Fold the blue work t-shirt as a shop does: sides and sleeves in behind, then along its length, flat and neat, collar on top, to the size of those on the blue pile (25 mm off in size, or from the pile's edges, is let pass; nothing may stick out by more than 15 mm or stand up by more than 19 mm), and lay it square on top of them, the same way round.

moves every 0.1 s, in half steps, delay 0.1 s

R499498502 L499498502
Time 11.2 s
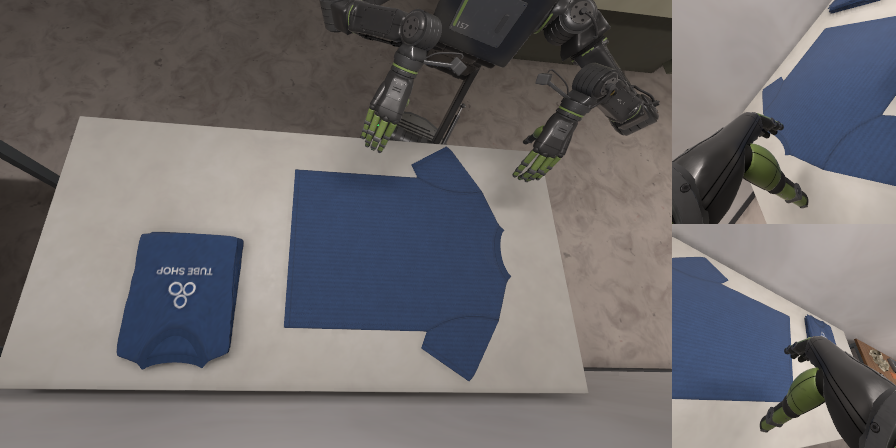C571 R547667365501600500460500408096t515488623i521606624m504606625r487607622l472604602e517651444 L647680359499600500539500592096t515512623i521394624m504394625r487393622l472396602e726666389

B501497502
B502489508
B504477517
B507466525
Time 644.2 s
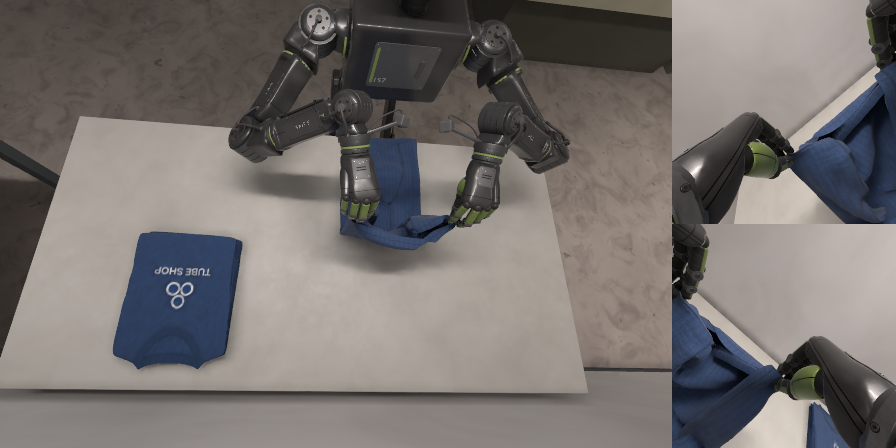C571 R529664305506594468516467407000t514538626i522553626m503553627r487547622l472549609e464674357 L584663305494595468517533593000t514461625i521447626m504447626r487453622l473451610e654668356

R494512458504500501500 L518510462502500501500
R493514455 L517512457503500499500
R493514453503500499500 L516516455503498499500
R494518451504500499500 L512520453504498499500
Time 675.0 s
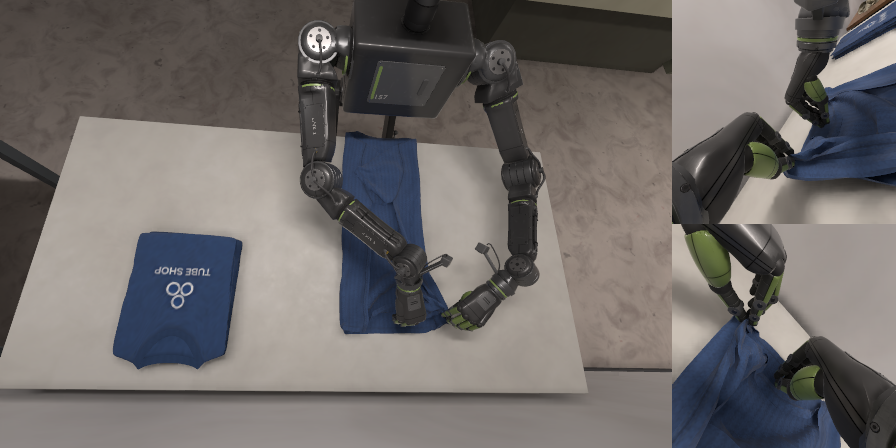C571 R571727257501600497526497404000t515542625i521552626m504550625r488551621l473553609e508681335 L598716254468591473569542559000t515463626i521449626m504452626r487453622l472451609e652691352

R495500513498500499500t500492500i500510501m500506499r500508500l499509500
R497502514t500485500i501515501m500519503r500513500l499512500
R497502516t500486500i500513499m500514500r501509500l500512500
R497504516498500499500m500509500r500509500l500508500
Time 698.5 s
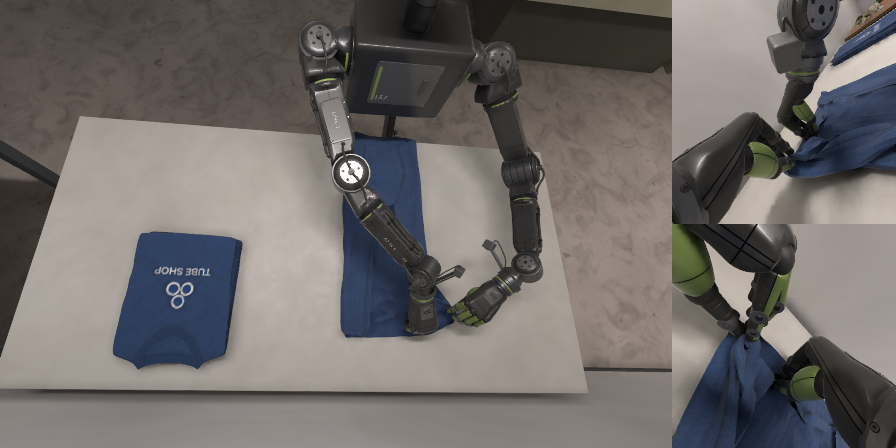C571 R581732251501600495525495403000t514539625i521550626m504550626r488547622l472549609e524671335 L602717257462588470569548555000t515463626i521449626m504452626r487453622l472451609e654694356

R499486496489500496500
R499486496487500495500
R499490496487500495500
R500492494484500497500
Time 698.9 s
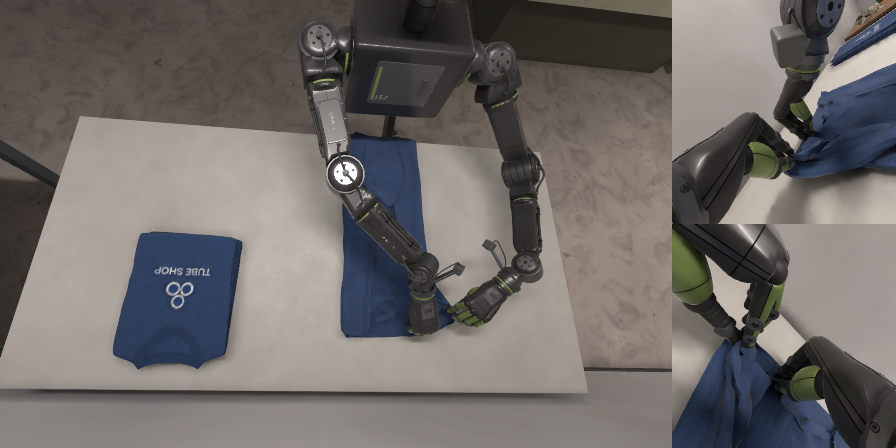C571 R581730249504599486524485404000t514539625i521550626m504550626r488547622l472549609e521672334 L602717257462588470569548555000t515463626i521449626m504452626r487453622l472451609e654694356

R501494492484500497500
R503498492485500495500
R501498490487500495500
R501498492487500495500
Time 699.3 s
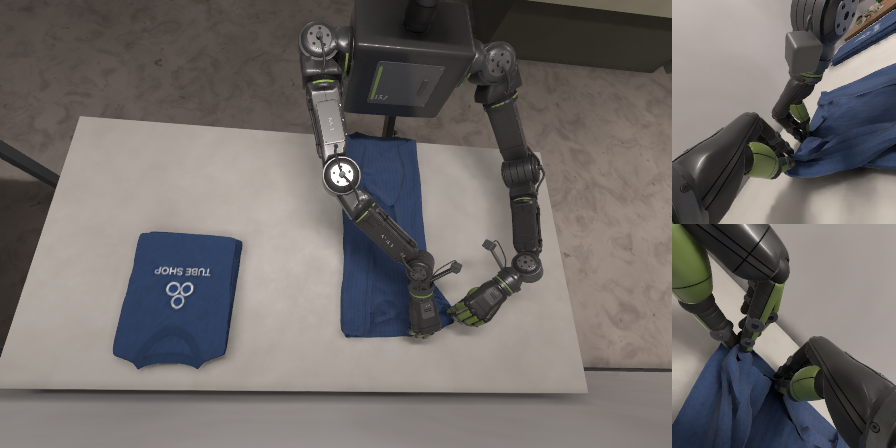C571 R582729246506597475524474406000t514539625i521550626m504550626r488547622l472549609e519674334 L602717257462588470569548555000t515463626i521449626m504452626r487453622l472451609e654694356

R500496494489500496500
R499498496492500497500
R499498497494500498500
hold
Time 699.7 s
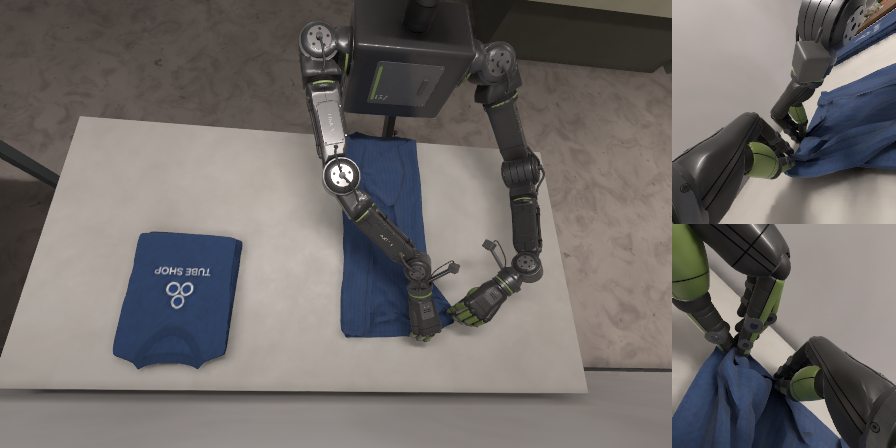C571 R583729244508595469523468408000t514539625i521550626m504549626r488547622l472549609e519675335 L602717257462588470569548555000t515463626i521449626m504452626r487453622l472451609e654694356

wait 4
R497496501
hold
R497496501
hold
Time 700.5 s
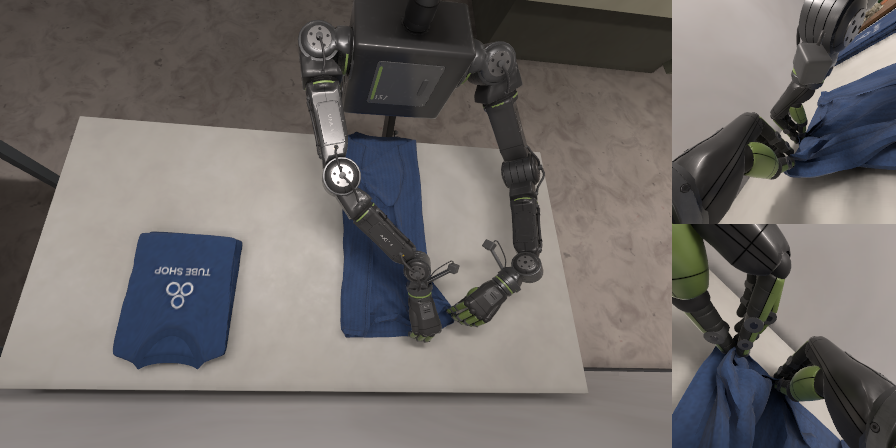C571 R582729244508594468523467408000t514539625i521550626m504549626r488547622l472549609e519675335 L602717257462588470569548555000t515463626i521449626m504452626r487453622l472451609e654694356

hold
hold
R501498504499496502500
R503498503499492502500
R506498502500490500500
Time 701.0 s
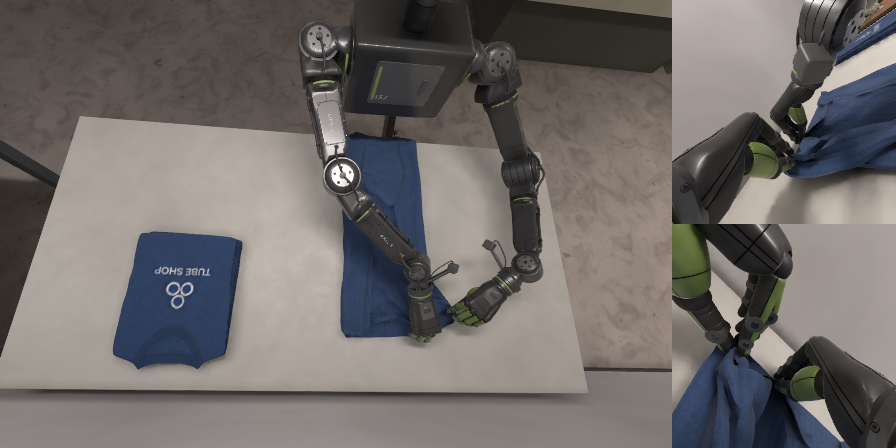C571 R583729244508595468526467409000t514539625i521550626m504549626r488547622l472549609e520675335 L602717257462588470569548555000t515463626i521449626m504452626r487453622l472451609e654694356

R508500501500488500500
R510500501500486500500
R510500501500486500500
R508500501500486500500
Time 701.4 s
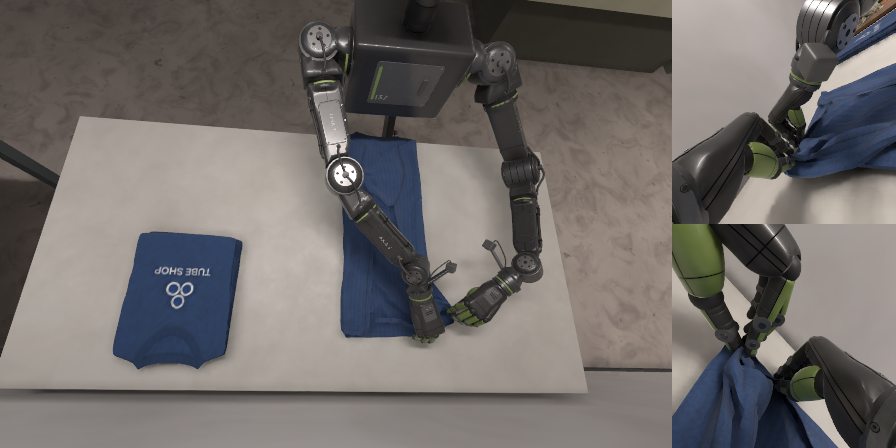C571 R586730243511595470535468412000t514539625i521550626m504550626r488547622l472549609e522675335 L602717257462588470569548555000t515463626i521449626m504452626r487453622l472451609e654694356

R510500501501488498500
R509500503499490497500
R508500503498490499500
R506498502500492500500
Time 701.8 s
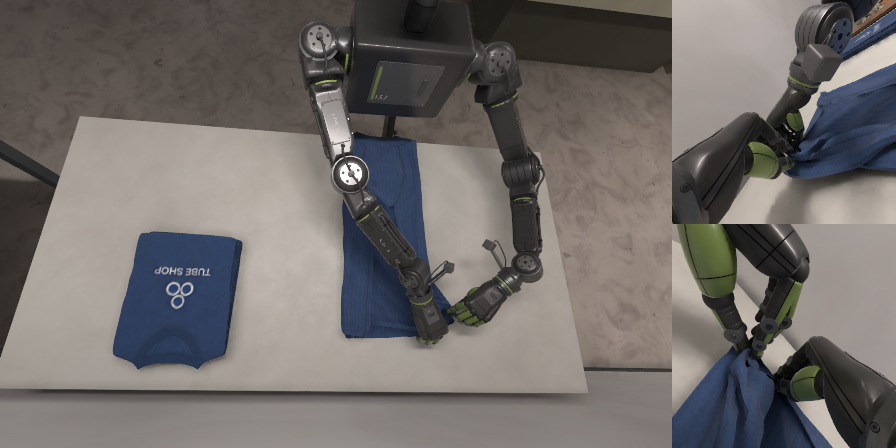C571 R588731243515595471542467415000t514539625i521550626m504550626r488547622l472549609e526675336 L602717257462588470569548555000t515463626i521449626m504452626r487453622l472451609e654694356

R505496504500494500500
R501498504
hold
R496496505498500499500
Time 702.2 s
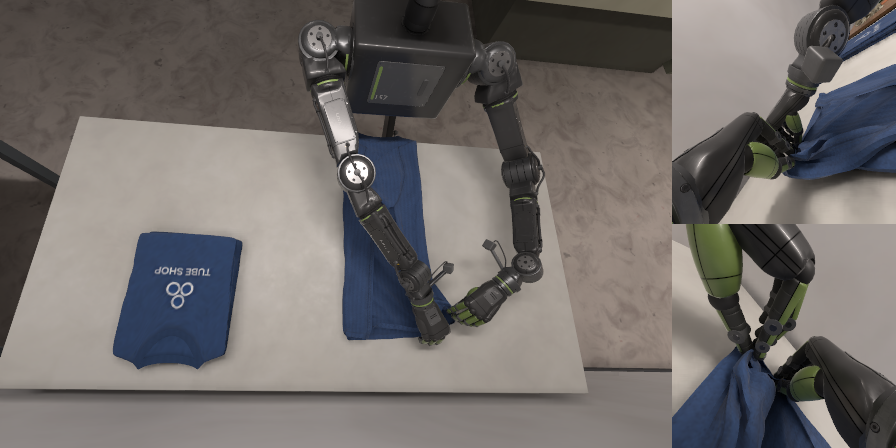C571 R589731243515595472545468417000t514539625i521550625m504550626r488547622l472549609e529674337 L602717257462588470569548555000t515463626i521449626m504452626r487453622l472451609e654694356

hold
hold
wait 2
R500496506
R499496508
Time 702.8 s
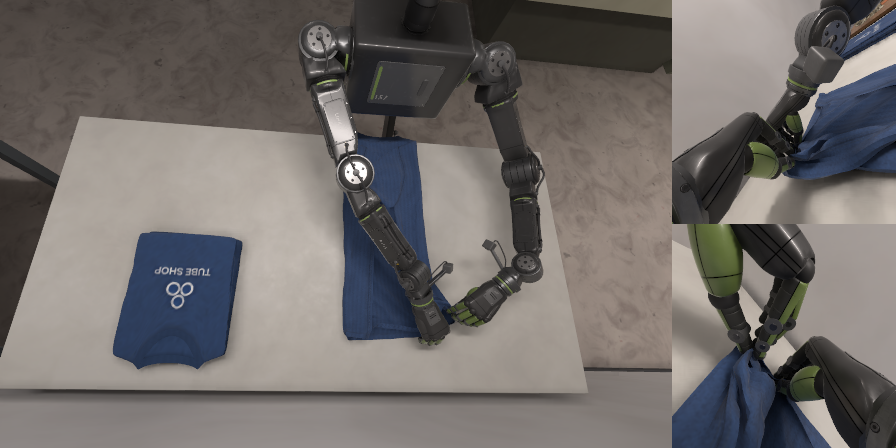C571 R589731242515594471545467417000t514539625i521550625m504550626r488547622l472549609e528675337 L602717257462588470569548555000t515463626i521449626m504452626r487453622l472451609e654694356

hold
hold
hold
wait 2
R499498504502500501500t502510497i499495498m500499499r499502500l500502500
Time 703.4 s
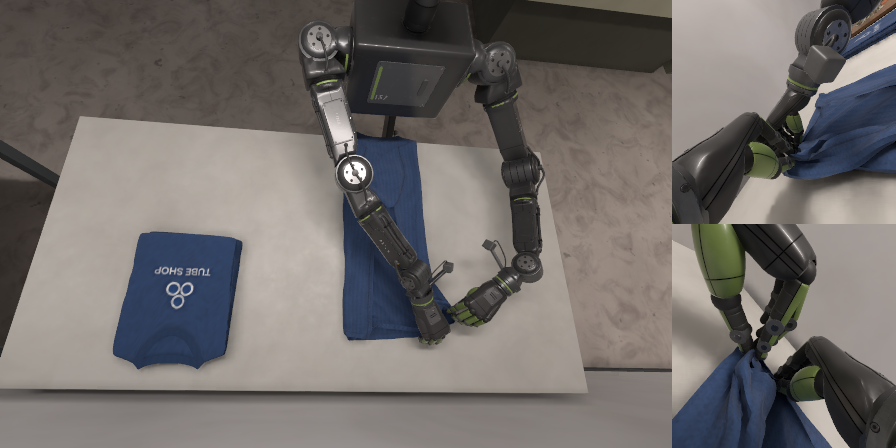C571 R589731243515594471545467417000t514539625i521550625m504550626r488547622l472549609e527675337 L602717257462588470569548555000t515463626i521449626m504452626r487453622l472451609e654694356

Rt501501498i500504500m500506499r499509501l499507500
R499496502t501492499i500513500m500513500r500514501l499516500
R497496501502500501500t501490499i500515501m500511500r500515500
Rt501489500i500514500m500510500l501508500e541488515
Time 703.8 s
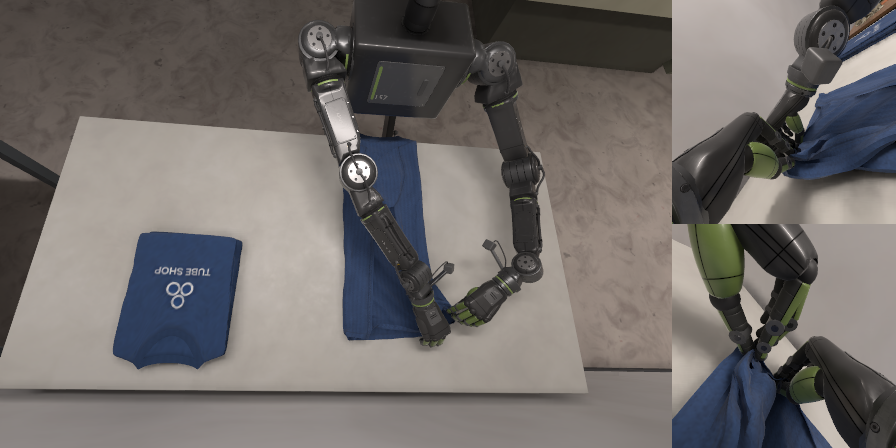C571 R590731242515595472545468416006t515536624i521556626m504558625r487558622l471560610e533674338 L602717257462588470569548555000t515463626i521449626m504452626r487453622l472451609e654694356

R496498505501500503500t500495500i500507499r500506499l501505500e535486515
R495498507i500502499m500503500e523494508
hold
hold
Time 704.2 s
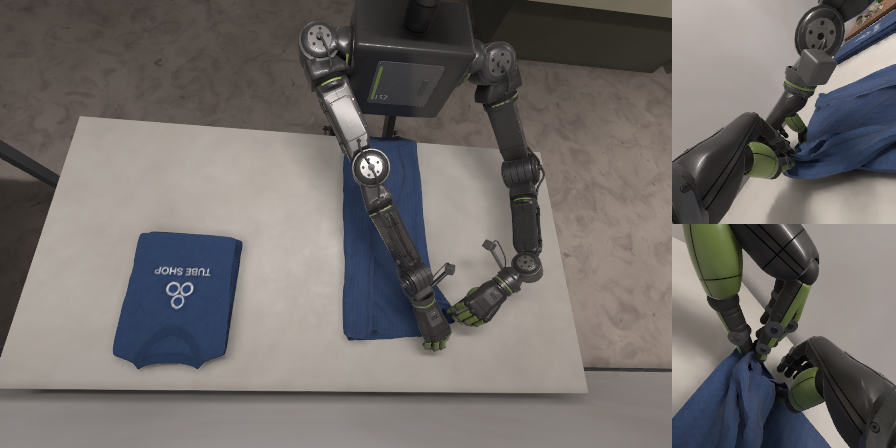C571 R590732242514595473545470416022t515529624i521565625m504565625r487566621l472567610e538672340 L602717257462588470569548555000t515463626i521449626m504452626r487453622l472451609e654693356

R492496506
R490490503502500501500e486498493
R489482502504502501500e467500484
R483476505504504501500e435496473
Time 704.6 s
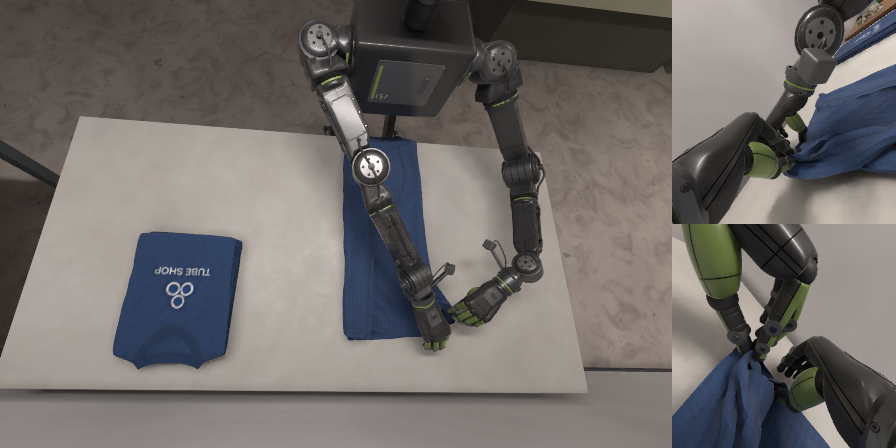C571 R589731242513596474545471416022t515529624i521565625m504565625r487566621l472567610e534672339 L602717257462588470569548555000t515463626i521449626m504452626r487453622l472451609e654694356

R476466508502504501500
R466468513504506501500
R463464515504506499500
R461470516504504501500
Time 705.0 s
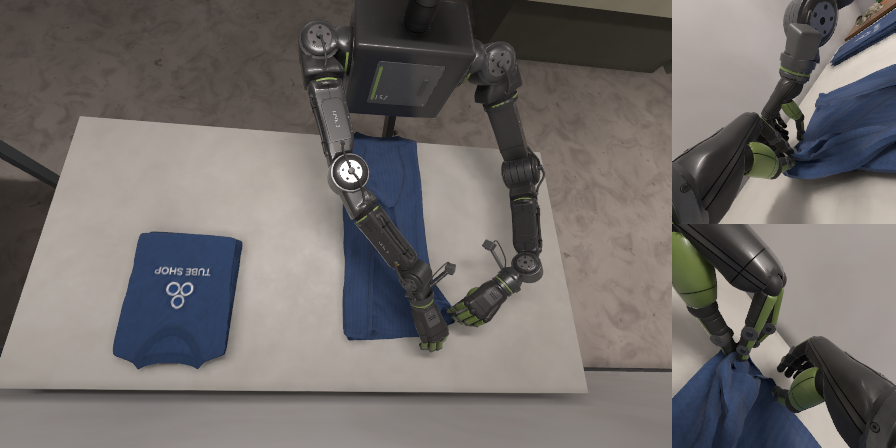C571 R583724243511596476542473413022t515529624i521565625m504565625r487566621l472567610e517668332 L602717257462588470569548554000t515463626i521449626m504452626r487453622l472451609e654694356

R457476513504502501500
R453480513504502501500
R449482514504502501500
R445482512504502501500
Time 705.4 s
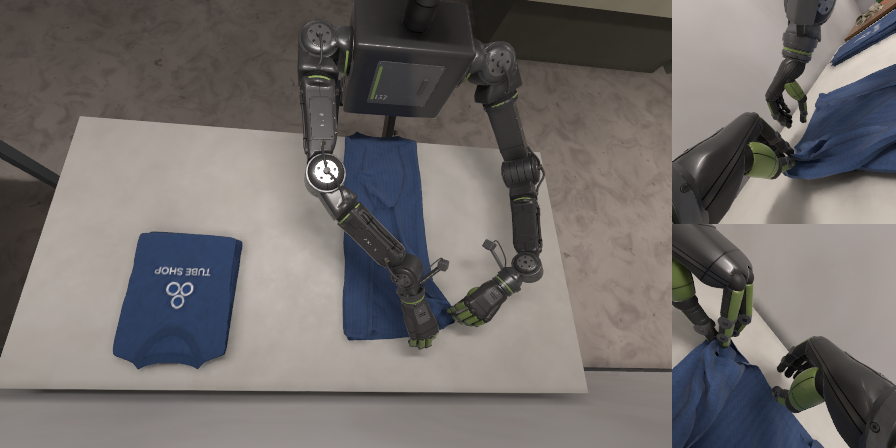C571 R574720245509597478540476412022t515529624i521565625m504565625r487566621l472567610e504665330 L602717257462588470569548555000t515463626i521449626m504452626r487453622l472451609e654694356

R442484514504502501500
R440486515
R438486514504502501500e442488507
R436486513e447482505
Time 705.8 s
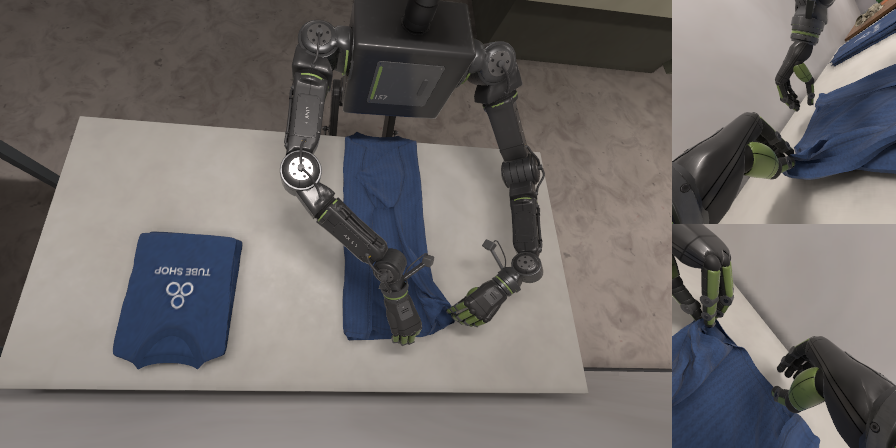C571 R561717248508598480539478411022t515529624i521565625m504565625r487566621l472567610e490663331 L602717257462588470569548554000t515463626i521449626m504452626r487453622l472451609e654693356

R436490513504500501500
R436494513504502501500
R436492513
R438492514502502501500
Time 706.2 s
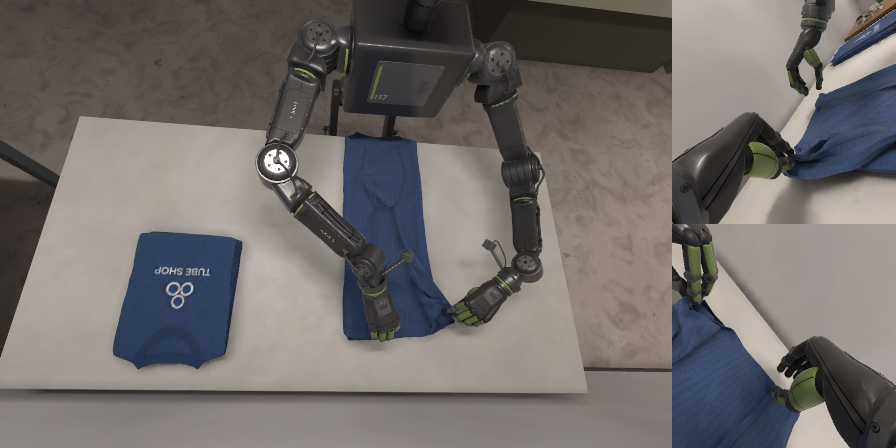C571 R547715251507598482538480410022t515529624i521565625m504565625r487566621l472567610e478661334 L602717257462588470569548555000t515463626i521449626m504452626r487453622l472451609e654693356

R442494514504500501500
R449496512
R454498509502500501500
R472498507
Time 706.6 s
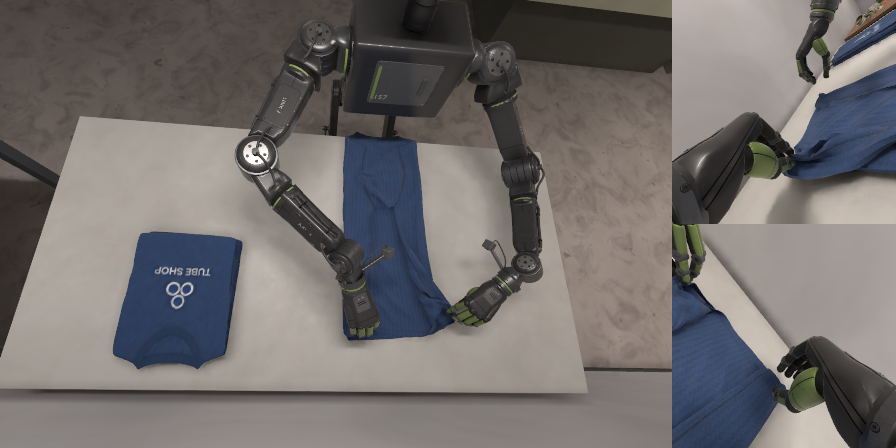C571 R535714253506598483538482409022t515529624i521565625m504565625r487566621l472567610e469661338 L602717257462588470569548555000t515463626i521449626m504452626r487453622l472451609e654693356

R490498505
hold
hold
hold
hold
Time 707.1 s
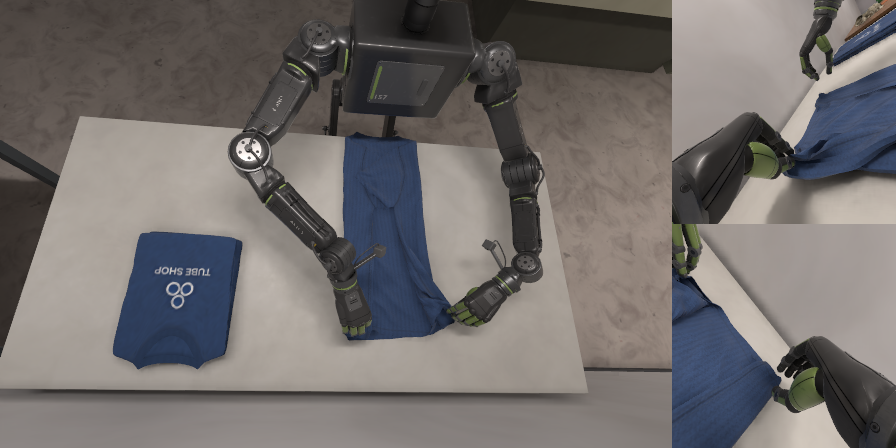C571 R533714254506598484538483409022t515529624i521565625m504565625r487566621l472567610e468661338 L602717257462588470569548555000t515463626i521449626m504452626r487453622l472451609e654693356

R500498500
R501498498
hold
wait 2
L494492498
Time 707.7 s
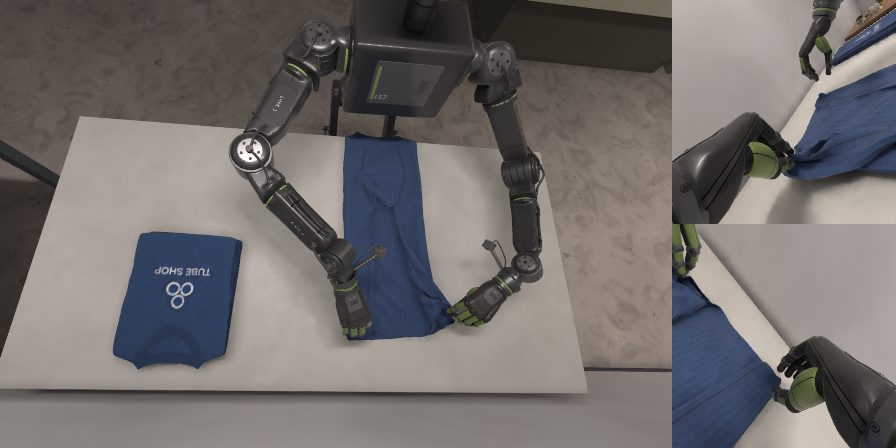C571 R533714253506598484538483409022t515529624i521565625m504565625r487566621l472567610e468661338 L602717257462588470569548555000t515463626i521449626m504452626r487453622l472451609e654693356

R497496503 L487488493501498498500
R495496502 L482486491501496498500
R493496502 L479484488501496498500
R493496502 L475486487501496498500
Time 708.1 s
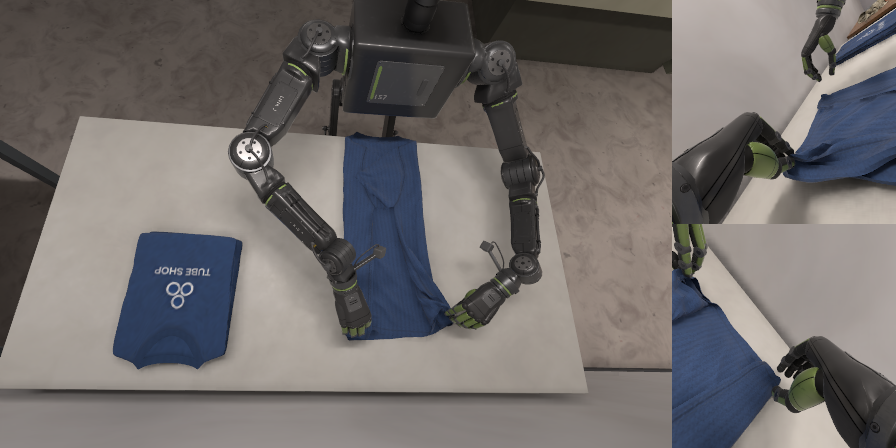C571 R532714253506598484538483409022t515529624i521565625m504565625r487566621l472567610e468661338 L599715254464588470568547556000t515463626i521449626m504452626r487453622l472451609e653692353

R493496502 L473490486501494498500
R493496502 L471492486501494498500
R490494503 L469494485501494498500
R489494502 L463496485503494497500
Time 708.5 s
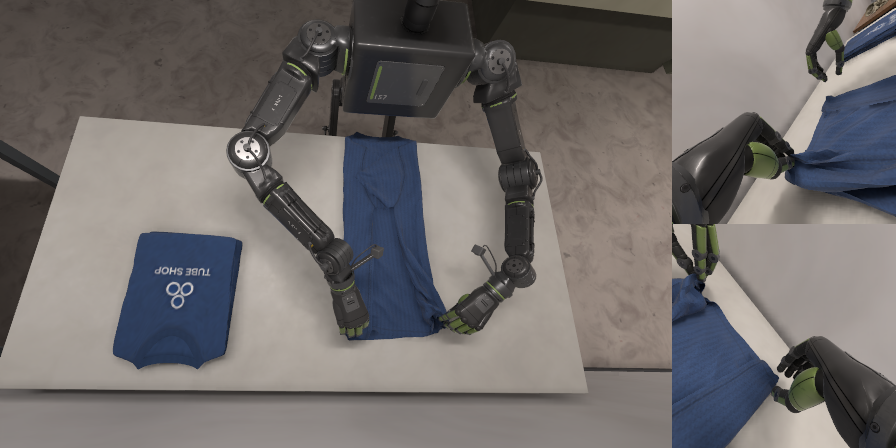C571 R531714253506598484538483409022t515529624i521565625m504565625r487566621l472567610e467660339 L593713251466589469566546560000t515463626i521449626m504452626r487453622l472451609e649691350

R489496502 L457502485504496495500
R489496502 L453508483505496493500
R487496502e495494502 L455512484505494493500
R487496502e495494502 L456512487506494496500
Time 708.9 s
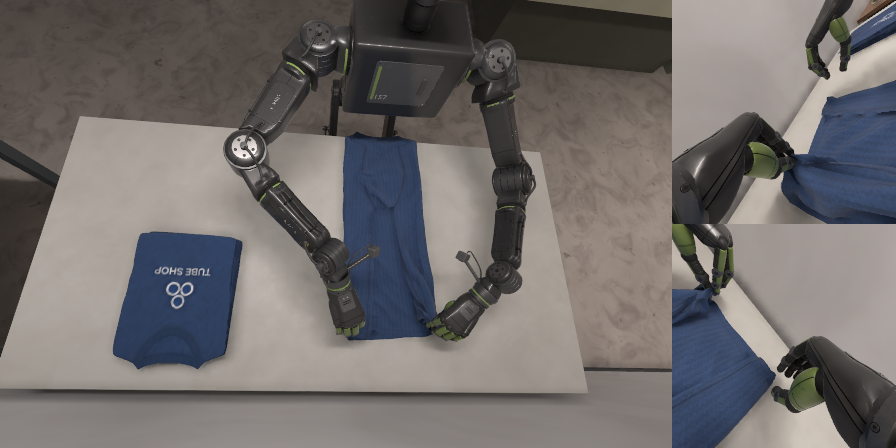C571 R528713253506598484538483409022t515529624i521565625m504565625r487566621l472567610e465660339 L583716247471592472566540564000t515463626i521449626m504452626r487453622l472451609e641689345

R489496502e498494499 L462514489506496496500
L467516491505496493500
R497498503 L471516492505496493500
R495498502 L475518493506496496500
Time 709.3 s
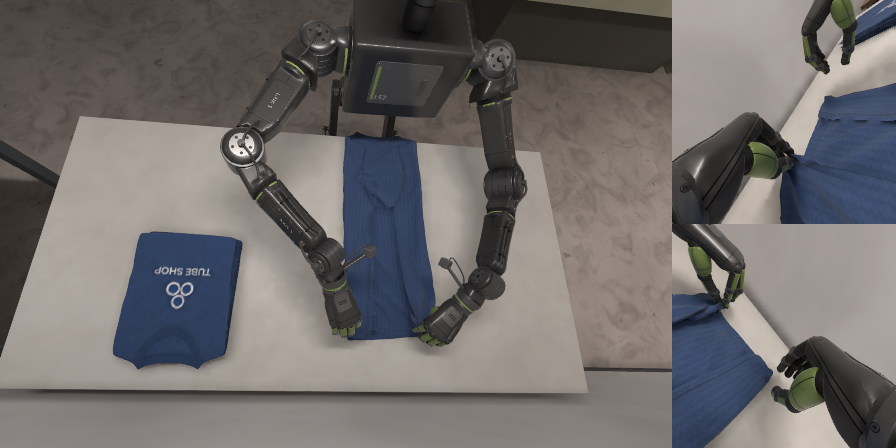C571 R526713253506598484538483409022t515529624i521565625m504565625r487566621l472567610e464659340 L575720244476594475565534567000t515463626i521449626m504452626r487453622l472451609e634687341

L479518495506496496500
R497498501 L482518496504496495500
L485516499504496495500
L491514501504498495500
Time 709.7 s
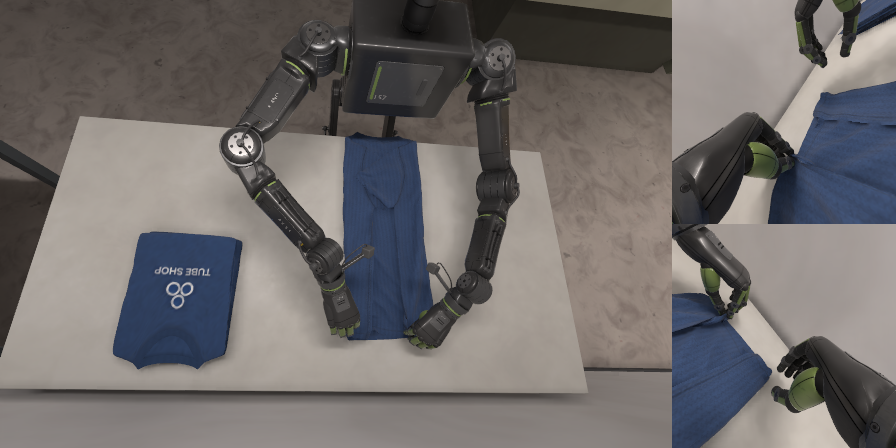C571 R525713253506598484538483409022t515529624i521565625m504565625r487566621l472567610e464659340 L572724242480596478564529571000t515463626i521449626m504452626r487453622l472451609e628686339

R499496504 L491512501503498497500
hold
L499500502
hold
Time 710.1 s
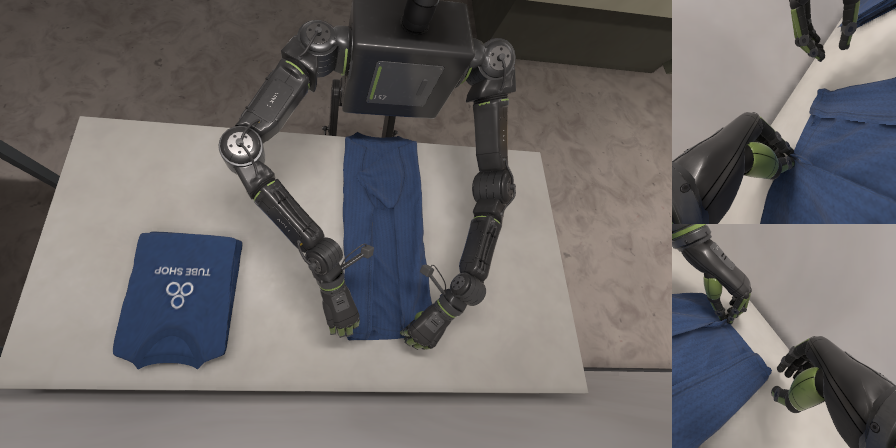C571 R525713253506598484538483409022t515529624i521565625m504565625r487566621l472567610e464659340 L571726242482596479564527572000t515463626i521449626m504452626r487453622l472451609e626686338

hold
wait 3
R504498501
hold
R501498503
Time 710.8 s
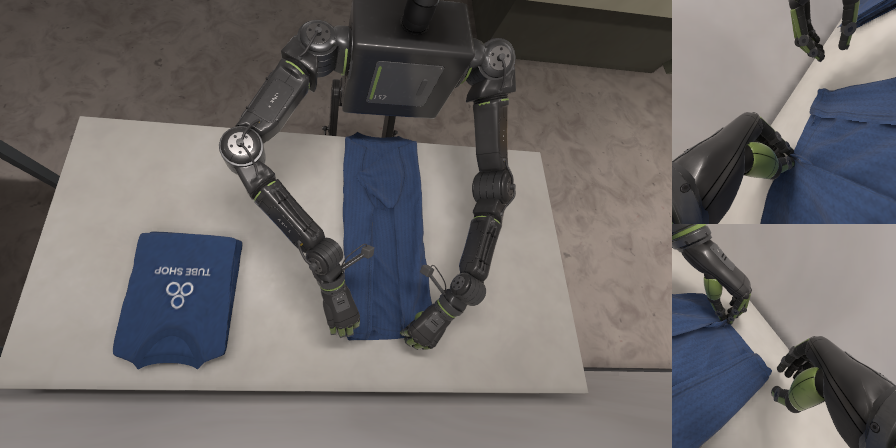C571 R525713253506598484538483409022t515529624i521565625m504565625r487566621l472567610e464659340 L571726242482596479564527572000t515463626i521449626m504452626r487453622l472451609e626686338

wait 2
L501500503501500498500
L499504504503500497500
L495506502506500496500
L495506502506500496500
L497506503504500495500
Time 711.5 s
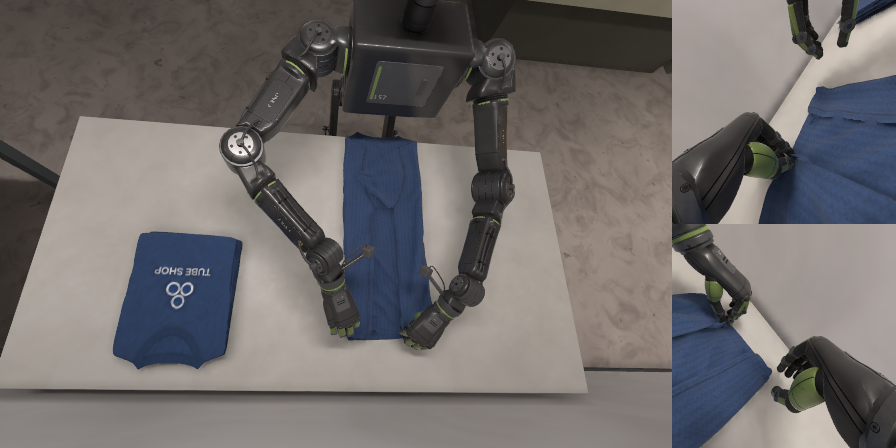C571 R525713253506598484538483409022t515529624i521565625m504565625r487566621l472567610e464659340 L570728242484597482565524572000t515463626i521449626m504452626r487453622l472451609e623684337

L496504505503500497500
hold
hold
L501500503
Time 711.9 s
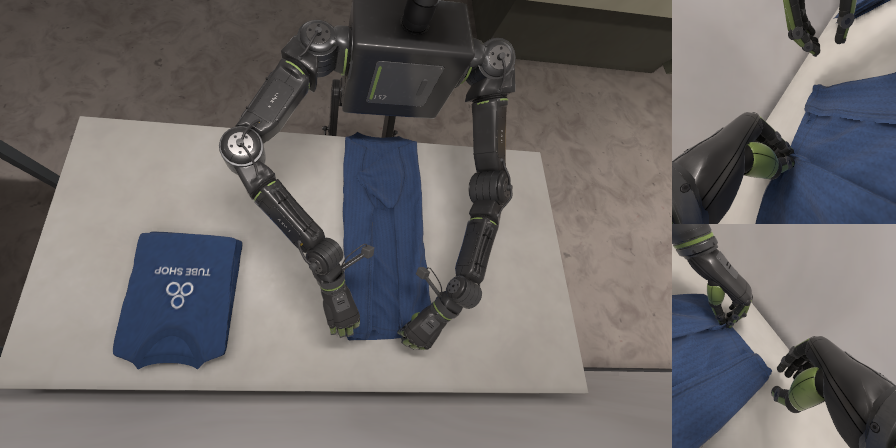C571 R525713253506598484538483409022t515529624i521565625m504565625r487566621l472567610e464659340 L569729242486598484565521573000t515463626i521449626m504452626r487453622l472451609e622684336

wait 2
Rt500494500i500506500m500506500r500506500l500507500 L499500502t501488496m500503498
Rt500485500i500515500m500514500r500511500l501513500 L499500502501500498500t501496498i500499500m500495500r499492501l498493501
Rm500514500r500511500l501513500 L497500501t500512499i500483501m500483501r498476503l497481502
Rr500509500l500509499 L497500501t500523499i500474500m500469500r498467501l500469500
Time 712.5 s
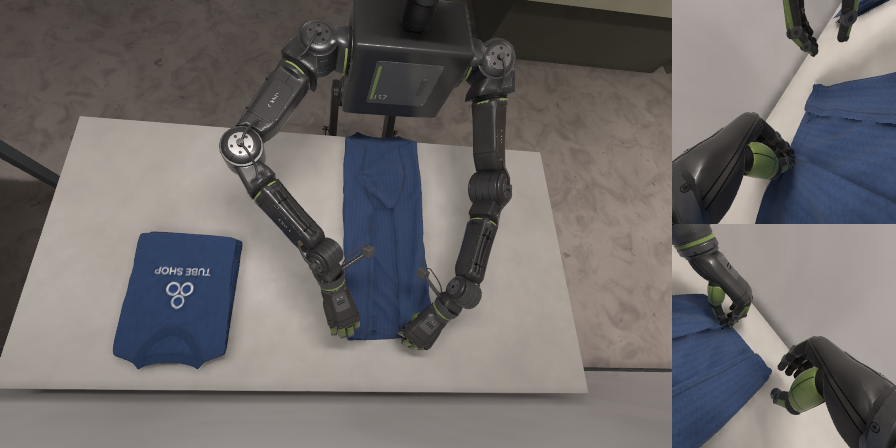C571 R525713253506598484538483409041t515519624i521576625m504575625r487574621l473577610e464659340 L569729242487598485565520573000t515464625i521448626m504450625r487448623l471447610e621683336

L497498501503500499500t500524499i500476499r500478499
L499498502t500521499i500486498m501486499r502492498
L499500502t501515499i500494499m501494499r502496498l502495499
R501498503500502500500 L500500500501500498500t501511500r501497499
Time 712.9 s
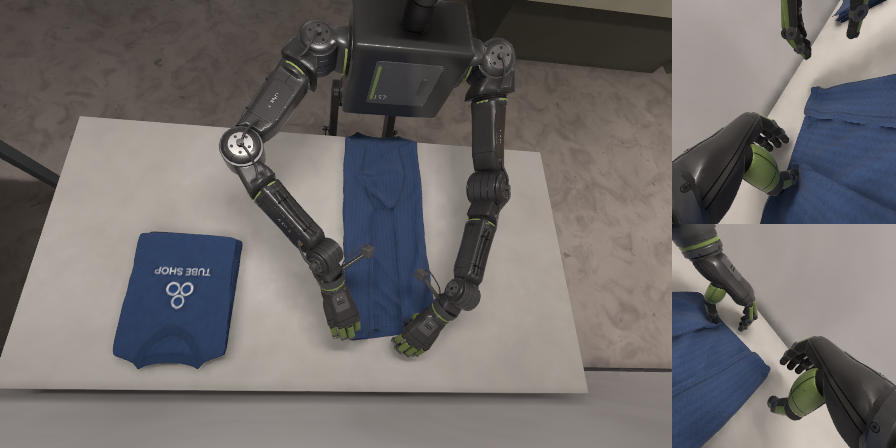C571 R525713253506598484538483409052t515514624i521580625m504580625r487581621l472583609e464659340 L568729242488598486565519573049t515486624i521422625m504422625r487422622l471419610e619682335

Lt501508500
R504498501502502501500 L501500503t500505500i500499500
R506500500504502501500 L501498503500500500500t500503500
R509502499504504501500 L501492503t500501500
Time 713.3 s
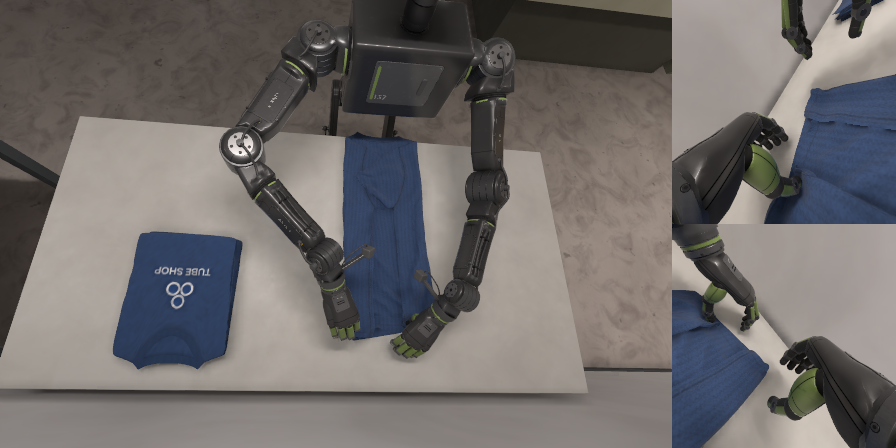C571 R526713253506599485536484408052t515514624i521580625m504580625r487581621l472583609e465659339 L568729241489598487566517573058t515492623i521420625m504419625r487419622l473418609e618681335

R510504497504506501500 L501486503502496501500t500499501
R511504498504506501500 L505480504503490499500t500498501
R511504498506508502500 L512474508503484497500t500495501
R513504498506508502500 L517470512503482497500t500495500
